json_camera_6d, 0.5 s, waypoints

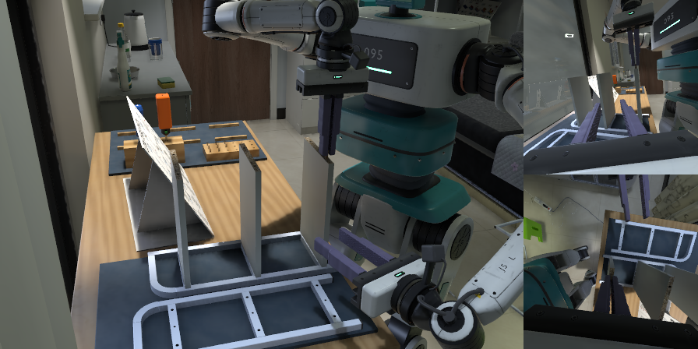R 132 -53 990, -1 90 43, -97 10 -23, 4. L 126 117 864, -54 -36 76, 84 -24 48, 45. Base. Camera 675, 0 -90 -43
{"right": {"position": [0.132, -0.053, 0.990], "rotation": [0.251, 0.418, -0.873, -0.968, 0.097, -0.232], "gripper": 0.004}, "left": {"position": [0.126, 0.117, 0.864], "rotation": [-0.010, -0.900, -0.435, 0.841, -0.243, 0.483], "gripper": 0.045}, "base": [0.000, 0.000, 0.000]}

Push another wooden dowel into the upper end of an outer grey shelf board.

{"right": {"position": [0.132, -0.053, 0.989], "rotation": [0.251, 0.416, -0.874, -0.968, 0.097, -0.231], "gripper": 0.018}, "left": {"position": [0.126, 0.118, 0.864], "rotation": [-0.010, -0.900, -0.435, 0.841, -0.243, 0.484], "gripper": 0.045}, "base": [0.000, 0.000, 0.000]}
